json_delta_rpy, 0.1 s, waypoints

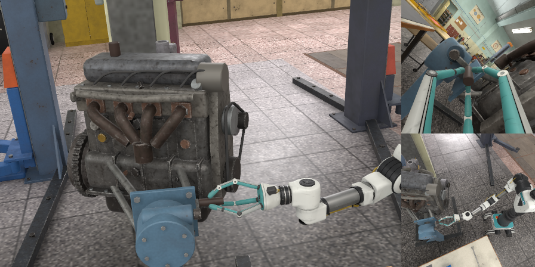R 854 112 841, 98 21 0, 20 -94 29, 22, tips 0 -16 200, 15 8 200, -16 9 200. Camera 668 1348 1606, 15 -91 -40, -99 -14 -7

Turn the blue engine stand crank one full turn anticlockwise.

{"arm": {"position": {"x": -0.4, "y": -0.2, "z": 0.0}, "grip": 0.11, "thumb": {"thumb_x": 0.0, "thumb_y": 29.6, "thumb_z": -12.1}, "index": {"index_x": -34.3, "index_y": -19.8, "index_z": -16.7}, "middle": {"middle_x": 36.2, "middle_y": -21.1, "middle_z": -18.0}}}
